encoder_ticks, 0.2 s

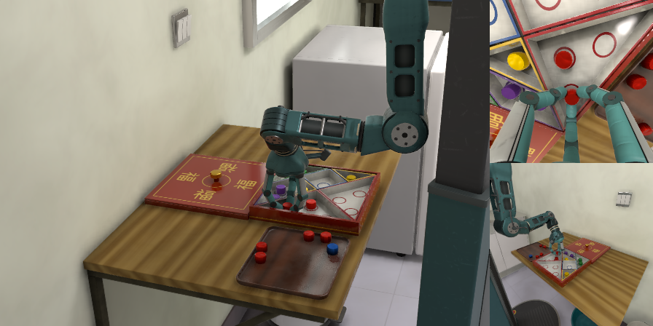R joints -25 -12 107 -40 -98 -88, 307 30 35, 0 0 -100, -31 95 0, 20, tips 0 -18 152, 16 9 152, -16 10 152. Torso joints 804. Base. Camera -495 1176 820, 57 -70 -43, -79 -61 -4
1760,1911,3266,1590,929,1048,20,0,-18,152,16,9,152,-16,10,152,804,0,0,2048

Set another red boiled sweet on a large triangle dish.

1764,1910,3258,1591,938,1051,21,0,-19,152,17,9,152,-17,10,153,804,0,0,2048
